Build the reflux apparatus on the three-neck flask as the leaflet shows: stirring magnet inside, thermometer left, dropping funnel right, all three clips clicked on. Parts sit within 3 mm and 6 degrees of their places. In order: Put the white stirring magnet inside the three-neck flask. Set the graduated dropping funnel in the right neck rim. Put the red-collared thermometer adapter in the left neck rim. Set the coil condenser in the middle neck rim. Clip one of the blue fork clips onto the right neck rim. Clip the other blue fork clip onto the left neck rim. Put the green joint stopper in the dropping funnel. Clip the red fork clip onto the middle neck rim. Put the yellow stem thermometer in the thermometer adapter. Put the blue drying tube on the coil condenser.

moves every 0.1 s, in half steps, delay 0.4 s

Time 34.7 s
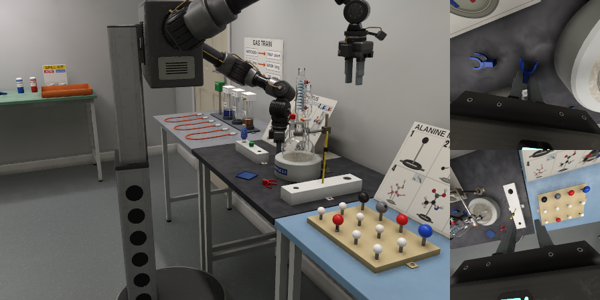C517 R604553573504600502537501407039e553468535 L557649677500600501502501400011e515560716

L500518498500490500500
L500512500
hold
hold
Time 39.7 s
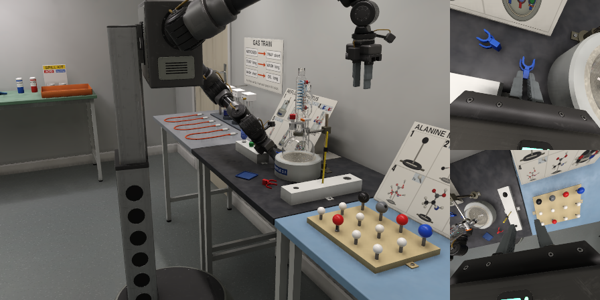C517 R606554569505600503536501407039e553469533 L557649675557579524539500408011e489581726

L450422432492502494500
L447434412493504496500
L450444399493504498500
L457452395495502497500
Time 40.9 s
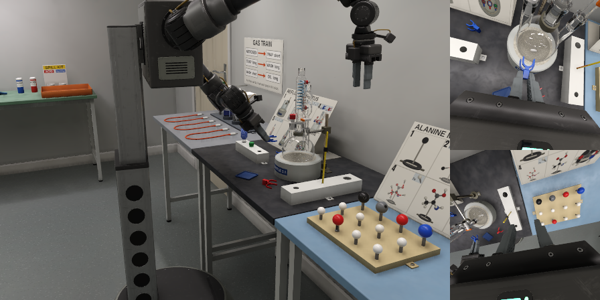C517 R606554569505600502536500407039e553469533 L543612632559578519537495407011e498584694

L548480500
L521490501500502500500
hold
L500500502500500500500
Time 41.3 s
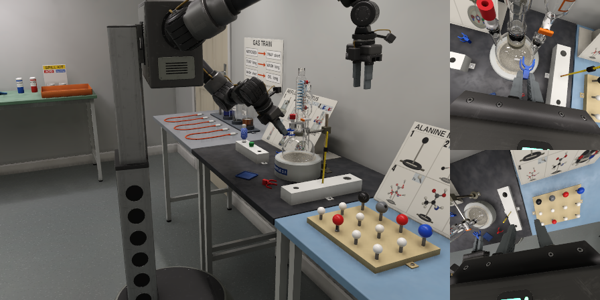C517 R606554568505600503536501407039e553469533 L560604625557579524539500408011e504579682

hold
L503500503
L509500504501500498500
L514500505
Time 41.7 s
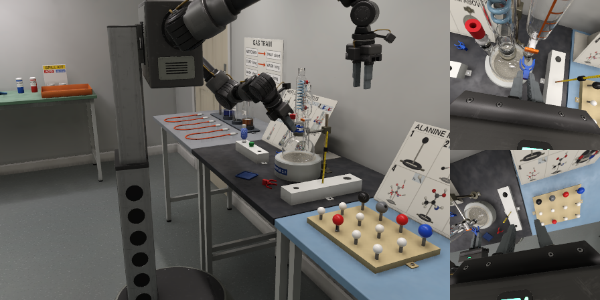C517 R606554569505600503536501407039e553469533 L564602625557579524539500408011e505578682

L516504506
L516506508
L516508508
L519506510
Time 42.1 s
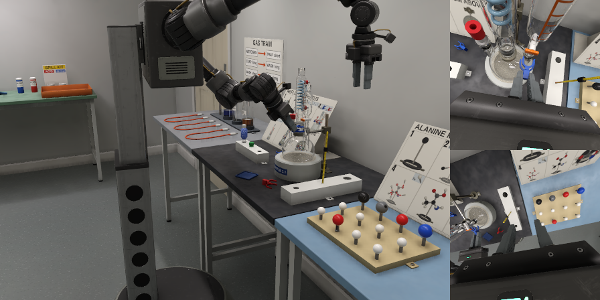C517 R606554569505600503536501407039e553469533 L565602625558578525539500408011e506577682

L523502509
L525498510
L526498512
L530500513
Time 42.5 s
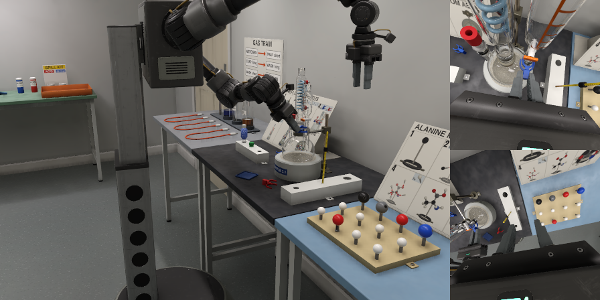C517 R606554569505600503536501407039e553469533 L569604627558578525539500408011e506577683

L530500513
hold
hold
hold
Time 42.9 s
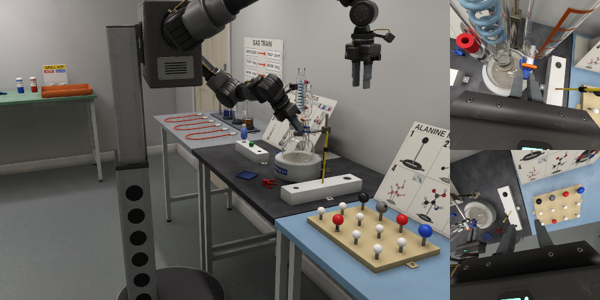C517 R605554568505600503536501407039e553469533 L571603628556579524539501408011e506577682

L516500508
L507500502
L500500500
L496500499
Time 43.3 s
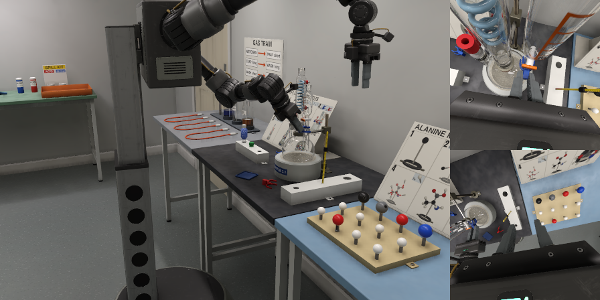C517 R605554568505600503536500407039e553469533 L571603628556579524539501408011e506577682

hold
R498498499
hold
hold
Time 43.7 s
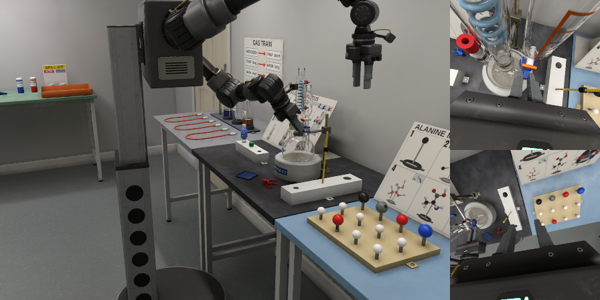C517 R607554569505600502536501407039e553469533 L571603628557579524539500408011e506576683

L498500499500500498515
L500500500
hold
hold
